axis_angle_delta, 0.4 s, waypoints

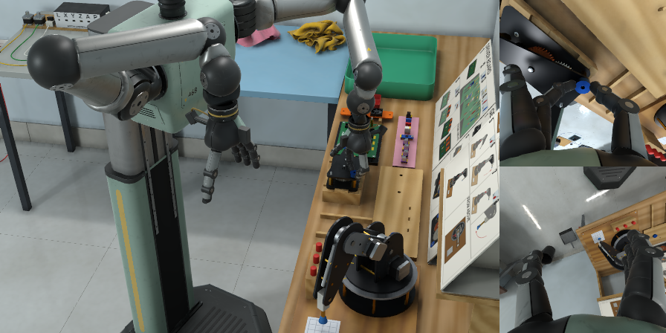R 400 -295 456, 1 -1 -100, 0 100 -1, 126, tips 0 -75 145, 23 74 147, 0 74 147, -23 74 147. L 411 315 95, -2 0 -100, 82 -57 -2, 19, tips 0 20 144, 23 -93 137, 0 -17 146, -23 -97 134. Camera 1134 -1301 1353, -46 68 -57, 84 54 -4

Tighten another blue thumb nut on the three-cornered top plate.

right position: -0.1 0.0 0.0; rotation: 0.54 0.84 -0.05 0.5; index: 0.0 0.0 0.0; middle: 0.0 0.0 0.0
left position: -0.1 -0.1 0.1; rotation: -0.01 -0.04 -1.00 12.0; gripper: 0.4; thumb: 0.0 -2.1 -0.9; index: 0.0 0.3 0.2; middle: 0.0 3.0 -1.5; ring: 0.0 0.8 0.6
